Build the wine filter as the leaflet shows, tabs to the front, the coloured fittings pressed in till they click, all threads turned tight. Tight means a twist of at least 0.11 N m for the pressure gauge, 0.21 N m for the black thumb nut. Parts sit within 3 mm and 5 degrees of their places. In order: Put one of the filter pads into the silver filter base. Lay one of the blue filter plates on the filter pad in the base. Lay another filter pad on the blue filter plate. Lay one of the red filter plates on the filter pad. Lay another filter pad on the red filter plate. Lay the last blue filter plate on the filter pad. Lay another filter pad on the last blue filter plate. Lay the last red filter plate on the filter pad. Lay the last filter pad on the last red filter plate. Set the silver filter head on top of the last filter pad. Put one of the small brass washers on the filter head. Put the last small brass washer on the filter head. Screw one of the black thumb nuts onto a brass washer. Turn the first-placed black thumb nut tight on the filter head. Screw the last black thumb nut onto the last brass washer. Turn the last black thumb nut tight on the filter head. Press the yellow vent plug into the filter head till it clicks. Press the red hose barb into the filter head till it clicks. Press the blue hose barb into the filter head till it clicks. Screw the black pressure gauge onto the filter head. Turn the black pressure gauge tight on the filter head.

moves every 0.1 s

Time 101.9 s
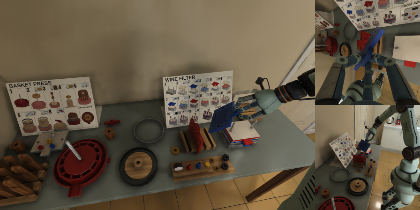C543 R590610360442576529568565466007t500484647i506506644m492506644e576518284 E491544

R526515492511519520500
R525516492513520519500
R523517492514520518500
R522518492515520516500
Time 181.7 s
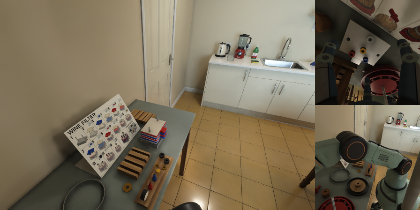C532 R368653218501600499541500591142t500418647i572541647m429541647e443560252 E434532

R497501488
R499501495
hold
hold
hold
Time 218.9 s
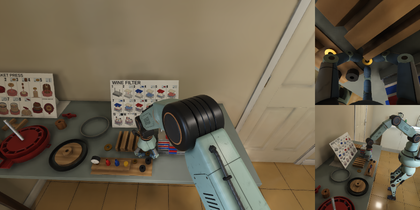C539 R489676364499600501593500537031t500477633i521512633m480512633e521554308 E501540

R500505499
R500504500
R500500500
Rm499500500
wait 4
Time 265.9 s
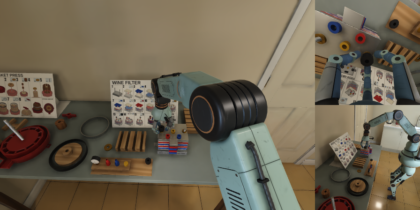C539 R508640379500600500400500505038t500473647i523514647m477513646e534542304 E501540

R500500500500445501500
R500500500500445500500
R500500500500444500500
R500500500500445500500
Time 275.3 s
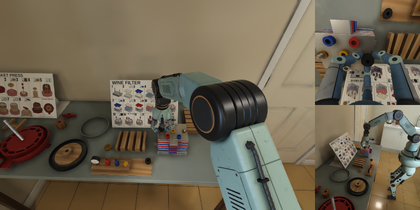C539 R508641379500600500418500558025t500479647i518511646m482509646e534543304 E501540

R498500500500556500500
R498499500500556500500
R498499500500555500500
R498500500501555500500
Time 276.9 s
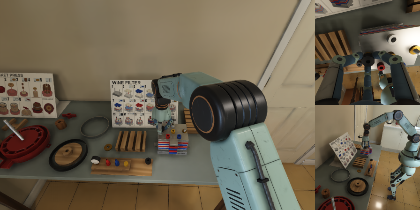C539 R508641379500600500568500427027t500479647i519511647m482511647e534543304 E501540

R500500500500520500500t500496500i503502500m496502500
Rt500494500i504503500m495502500
Rt500495499
Ri501501500m498501500
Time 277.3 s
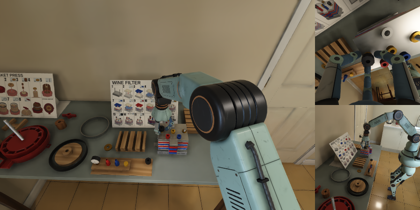C539 R508641379500600500554500416037t500473647i523514647m478513647e534543304 E501540

R500500500500488500500t500499500
R500500500500468500500
R500500500500454500500t500501500
R500500500500448500500
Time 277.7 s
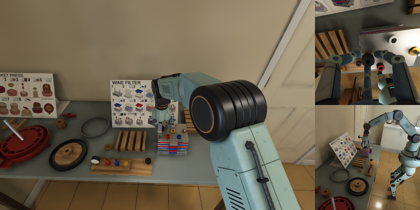C539 R507641379500600500583500444038t500473647i523514647m477513647e534543304 E501540

R500500500500448500500
R500500500500448500500
R500500500500448500500
R500500500499448500500
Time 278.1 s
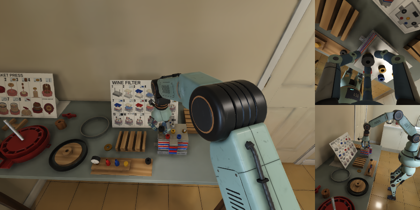C539 R507641379500600500598500519038t500473646i523514647m477513647e534543304 E501540

R500500500499448500500
R500500500500448501500
R501500500500448501500
R501500500500448500500
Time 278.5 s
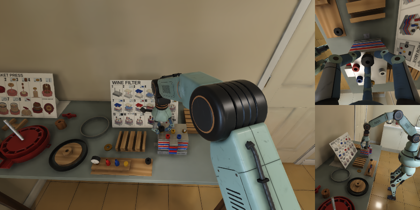C539 R508641379500600500555500583038t500473646i523514647m477513647e534542304 E501540

R500500500500448500500
R499500500499448500500
R500500500499449500500
R500500500500449500500
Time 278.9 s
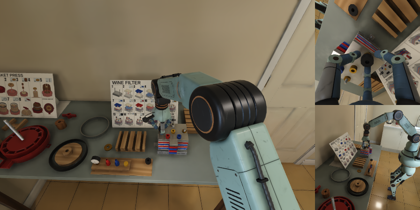C539 R508641379500600500481500598038t500473646i523514647m477513647e534543304 E501540

R500500500500448500500
R500500500500448500500
R500500500500448500500
R500500500499448500500
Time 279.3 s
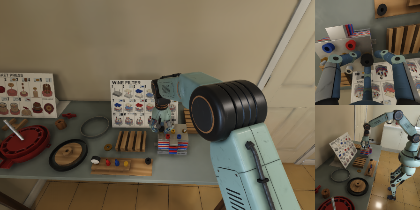C539 R508641379500600500417500556038t500473646i523514647m477513647e534542304 E501540

R500500500499448500500
R500500500500448501500
R500500500500448501500t500504500i495497500m504497500
R500500500500448500500
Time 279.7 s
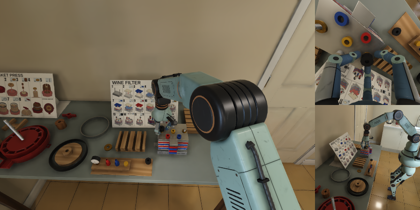C539 R508641379500600500402500482036t500474646i522513647m478513647e534543304 E501540

R500500500500459500500t500504500i495497500m504497500
R500500500500480500500t500504500i495497499m504498500
R500500500500495500500t500499500i495496499m504498500
Rt500503499i495496498m505498498
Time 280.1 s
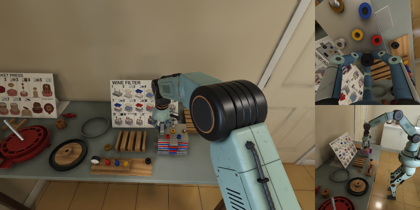C539 R508641379500600500415500447028t500477647i518511647m481511647e534543304 E501540

Rt500512495i486491492m515492492
R500500501500511500500t500520490i477486485m523487485
R500500501500531500500t500522489i474485482m525486483
R500499500500545500500m524485484
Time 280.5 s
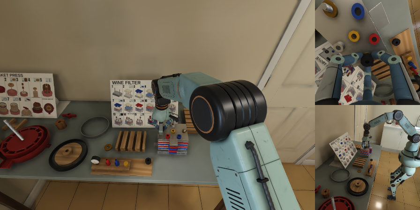C539 R508641379500600500406500466024t500479646i518509646m484510646e534543304 E501540

R500499500500550500500i473487483
R500499500500550499500
R500499500500550499500
R500499500501550500500
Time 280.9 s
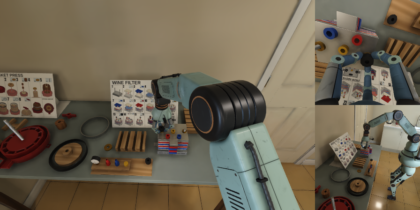C539 R508641379500600500408500539024t500479646i517509646m484510646e534543304 E501540

R500499500501550500500
R500499500500550500500
R500499500500549500500i473488483m523484484
R500499499500550500500
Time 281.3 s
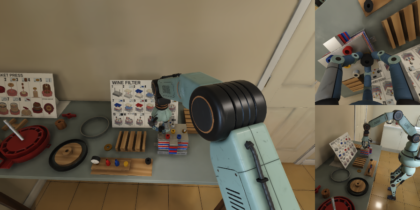C539 R508641379500600500459500591024t500479646i517509646m484510646e534543304 E501540

R500499499500550500500
R499499499500550500500
R499499499500550499500
R499499499500550499500i473489483m523482484
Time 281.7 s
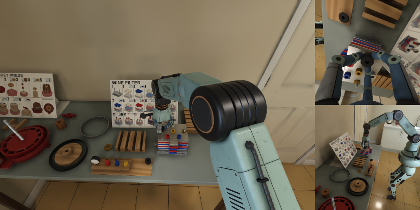C539 R508641379500600500532500595024t500479646i518509646m484511646e534543304 E501540

R499499499500551500500
R499499499501544500500
R499499499500535500500i471491484m522480484
R499499500500528500500
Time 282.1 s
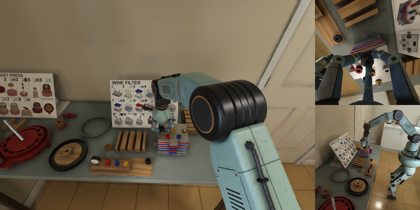C539 R508642379500600500583500556024t500480645i519507646m485513646e534543304 E501540

R499499500500526500500t500518491i469493483m520477484
R499499499500522500500
R499499500500516500500i468495483m519475483
R499499500500511500500
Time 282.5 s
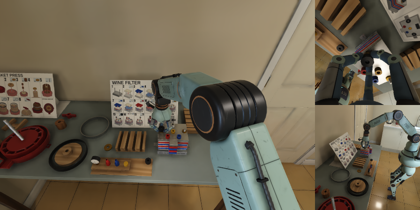C539 R508642379500600500596500528024t500480645i519506646m485514646e534543304 E501540

R499499499500509500500i468497483m518474483
R500500500500498500500
Rt501518491i467498483m518473483
hold
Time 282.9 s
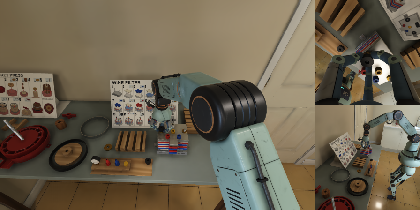C539 R508642379500600500596500528024t500480645i518508646m485513646e534543304 E501540

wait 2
Rt500512495i477496490m514482490
Rt500503499i494500498m503495498
Rt500498500i501501500m499501500
Rt500497500i502502500m497501500
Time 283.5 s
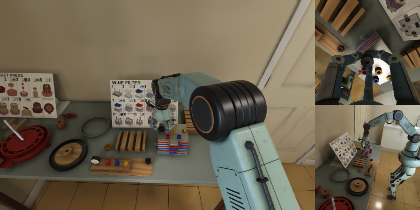C539 R508641379500600500596500528028t500478646i520508647m484515646e534543304 E501540

Rt500495500i505504500m494501500
Rt500494500i505506500m493500500
Rt500496500i503505500m494500500
Rm497499500
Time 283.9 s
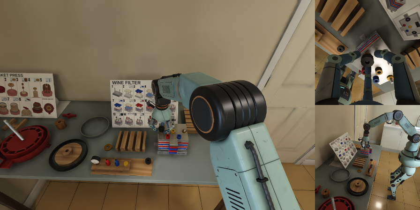C539 R508642379500600500596500527039t500472646i524513647m477515646e534543304 E501540

hold
Rt500500501
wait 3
R500496500
R500491500
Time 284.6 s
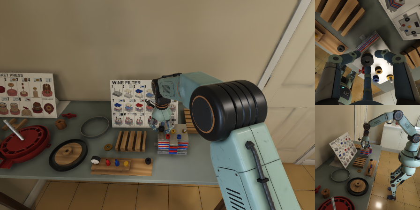C539 R508640379500600500596500527040t500472647i524514647m476514646e534543304 E501540

R499486499500499500500
R498483497500497500500
R495484492501493500500
R492487486502488499500
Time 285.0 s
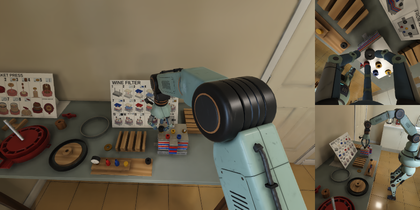C539 R506634377500600501594500535040t500472647i525514647m476514646e534539301 E501540

R487491478503482499500
R483496471502477499500
R481506465500473500500
R481517462498471500500
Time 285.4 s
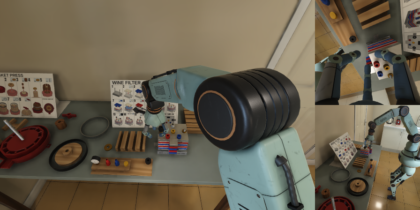C539 R499634364500600503575498566040t500472647i525514647m476514646e533532293 E501540

R484527464497470499500
R487533470497470499500
R489535480497471500500
R491535488498471500500
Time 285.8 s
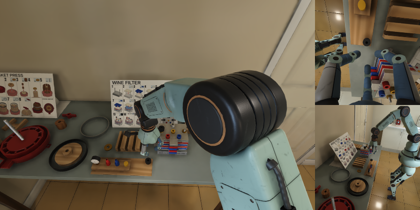C539 R493648352501600500539500592040t500472647i525514647m476514646e529532292 E501540

R493532495499474500500
R495526499500478501500
R496518501500484501500
R498512501500489501500
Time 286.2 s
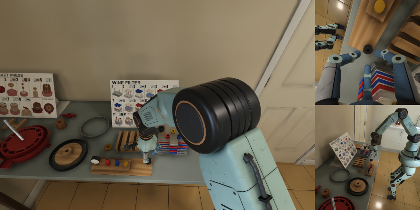C539 R491659352500600500511500599040t500472647i525514647m476514646e525537296 E501540

R499506501
R500502500500499500500
hold
R500500500
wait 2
R500503500
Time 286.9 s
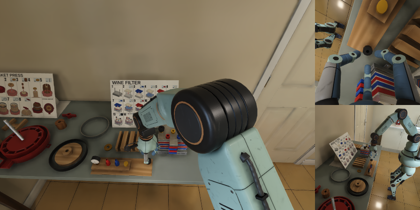C539 R491660352500600500508500600040t500472647i525514647m476514646e525538297 E501540

R500508500
R500514500
R500517501
R500516501
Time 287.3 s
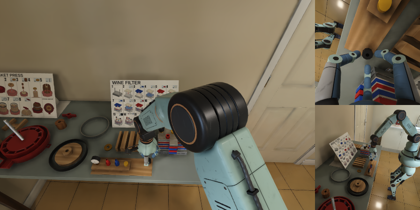C539 R491666352500600500508500600040t500472647i525514647m476514646e524541299 E501540

R500513500
R500512499
R500511500
R500508501
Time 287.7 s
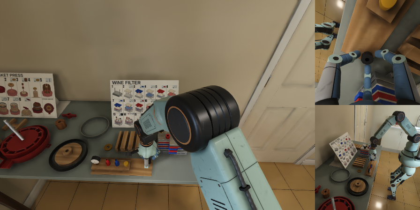C539 R491671352500600500508500600040t500472647i525514647m476514646e522544301 E501540

R500505500
hold
hold
Rt500506500i496498500m503498500
hold
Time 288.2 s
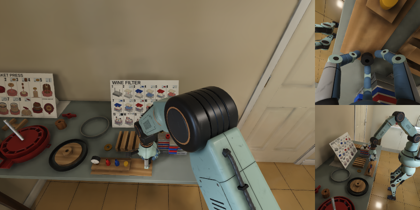C539 R491672352500600500508500600038t500474647i524514647m477514646e522545301 E501540

Rt500506500i496498500m503498501
Rt500506500i496497500m503498501
Rt500506500i496497500m504498500
Rt500501500i499500500m505497500
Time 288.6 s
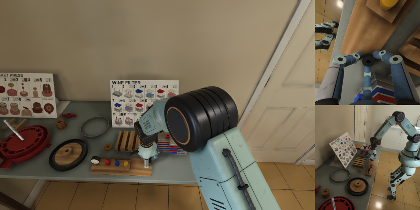C539 R491672352500600500508500600028t500481647i520512647m480512647e522545301 E501540

Rt500503499i497498499m503498499
Rt500507497i491495496m508495496
Rt500510496i488493495m510494495
Rm510494495
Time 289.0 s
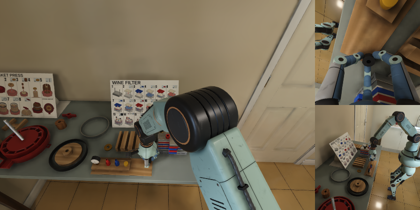C539 R491672352500600500508500600025t500482647i519511647m481511647e522545301 E501540

hold
Ri490494495
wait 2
R500497500
R500493500
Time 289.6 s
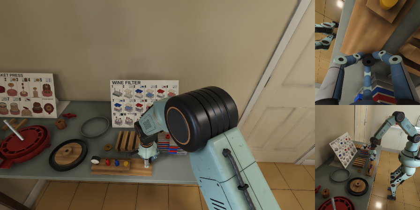C539 R491671352500600500508500600025t500482647i519511647m481511647e522545301 E501540

R500488500
R500485499500499500500
R501483498500497500500
R502484496500495500500
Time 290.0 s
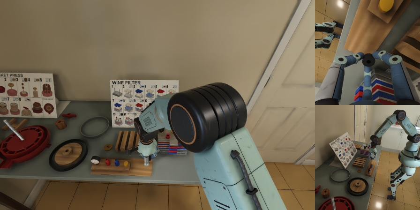C539 R491665352500600500506500600025t500482647i519511647m481511647e524541299 E501540

R504484492500490500500
R506483488501484500500
R508481486501478499500
R510478486500473499500
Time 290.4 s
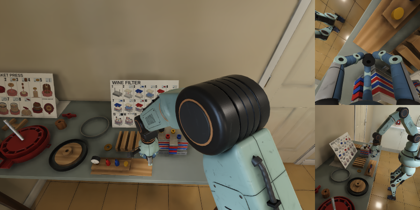C539 R494658347500600501483499599025t500482647i519511647m481511647e527534293 E501540

R512477489499470500500
R513478493499470500500t500510495i488492494m512493494
R513479497500470499500t500511494i487491493m513492493
R513480500500470499500t500512494i486491493m514492493
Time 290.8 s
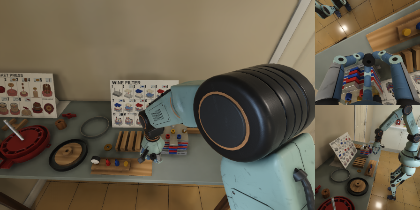C539 R499648344500600502441499581025t500482647i519511647m482511647e532527286 E501540

R514482504499470500500
R514483506499470500500
R514484509499470500500t500511495
R515484511499470499500
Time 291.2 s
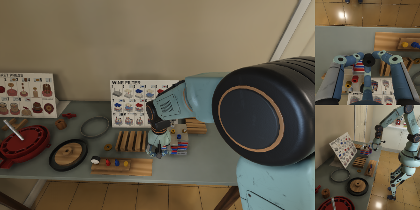C539 R505640346500600501412499547025t500482646i519511646m482511647e536524284 E501540

R516486513500470499500
R516487514500469500500
R516487514499470500500
R516488516500470500500
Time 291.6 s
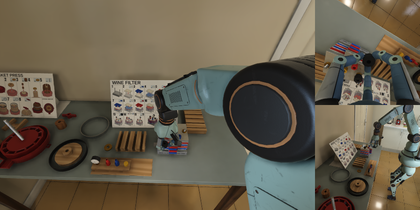C539 R512634352500600500400500503025t500482646i519511646m482511647e540523284 E501540

R517490517500469500500
R517492517500470500500
R517493518500470500500
R516494518500470500500
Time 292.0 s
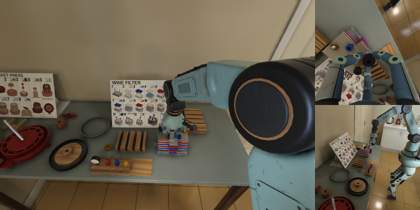C539 R520630360500600500409500458025t500482646i519511646m482511647e543525287 E501540

R516496519500470500500
R517497519501470500500
R516499519501470500500
R517501519500469499500
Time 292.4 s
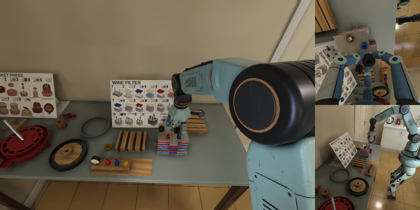C539 R527629368499600500437500422025t500482646i519511646m482511647e545528291 E501540

R516503518500470499500
R515504517500473500500
R513504514500477500500i485493493m513491493
R510504511501481500500
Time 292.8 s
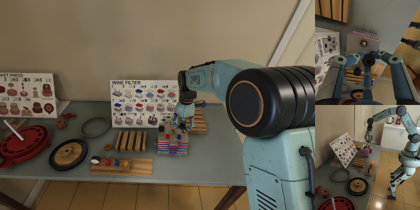C539 R534630375500600500473500404025t500482646i519511646m482511647e547532297 E501540

R506503507501487500500t500509496i487494494m511492494
R503502504500493500500t500508497i489494495m510494495
R502501502i490494495
hold
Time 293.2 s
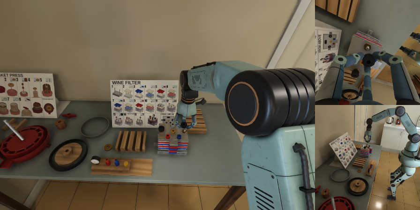C539 R536631378500600500486500401025t500482647i519511646m481510647e548533298 E501540

hold
hold
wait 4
R501502501
R502504502
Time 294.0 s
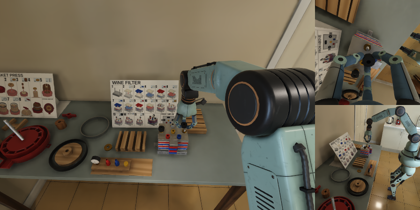C539 R536632378500600500486500401025t500482647i519511646m481510647e548533299 E501540

R503505502i491493496m510495496
R502505501
R502505501
R502505502
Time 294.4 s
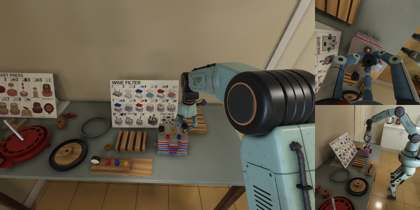C539 R537634378500600500486500401025t500482647i519511647m482511647e548534300 E501540

R503505502
R503505502
R502504501
R501504501
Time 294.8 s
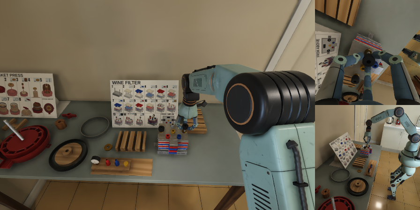C539 R538636379500600500486500401025t500482647i519511647m482511647e548536301 E501540

R500505500
R500505500
R500505500
R500506500
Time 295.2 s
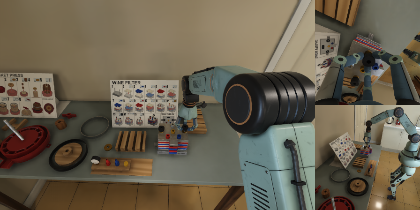C539 R538638379500600500486500401025t500482647i519511647m482511647e548536302 E501540

R500506500
R500504500i489494495
R500502500m510493495
R500502500t501510496i487493494m512492494
Ri486492493m513492493
Rt501511495m514492493
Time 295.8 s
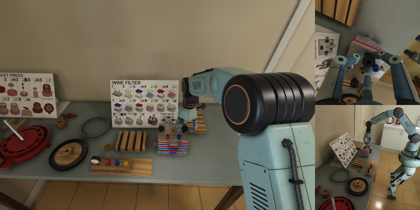C539 R538640379500600500486500401025t500482647i519511646m482511646e548537302 E501540

hold
R500502500500510500500m512492494
R500502500500532500500t501510496i487493494
R500502500500549500500
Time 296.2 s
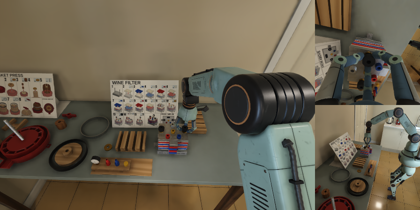C539 R538640379500600500457500410025t500482646i519510646m482511646e548537302 E501540

R500502500500554500500t501509496i487494494m511492495
R499502501500556500500m510492495
R499502501500555500500t501509496i487495494
R499502501500555500500t501509496
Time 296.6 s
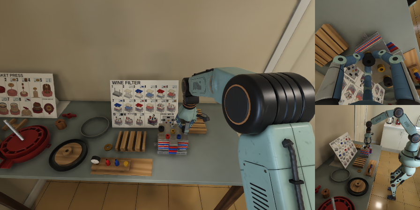C539 R538640379500600500405500470025t500481647i520510646m483511646e548537302 E501540

R498502501500555500500
R498502502500556500500
R498502502500556500500t501510496i486497495m508493496
R498502502501556500500
